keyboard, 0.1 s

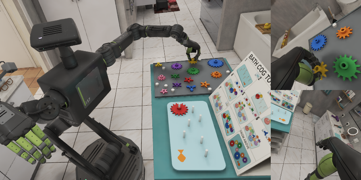R -319 404 301, 0 100 0, 88 0 -47, 96, tips 15 -12 123, 21 106 124, 4 106 125, -13 107 122, -28 104 102. L 281 683 1063, 0 100 1, -99 0 -14, 13, tips 15 -31 123, 23 -60 125, 6 -59 125, -10 -40 62, -21 -39 56. Base. Camera 738, -8 64 76, 99 12 0

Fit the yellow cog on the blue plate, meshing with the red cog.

L> a5 r7 s21 e1 x13 ring 0 0 -1
